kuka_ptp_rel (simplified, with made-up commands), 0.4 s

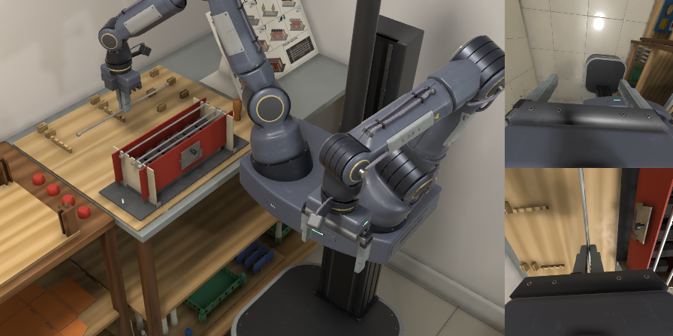R joints 39 9 -27 100 -5 54 118, 217 -573 154, 0 0 -100, 1 100 0, 5. L joints -12 6 -1 103 -20 76 17, 386 221 276, 0 0 -100, 0 -100 0, 110. Torso joints 528. Base. Camera 1134 625 1178, -59 -48 -64, -64 77 2

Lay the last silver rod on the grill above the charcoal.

R: PTP_REL {A1 -7.03, A2 -14.53, A3 4.58, A4 17.02, A5 -11.75, A6 -0.95, A7 16.74}
R: GRIP(0.1)
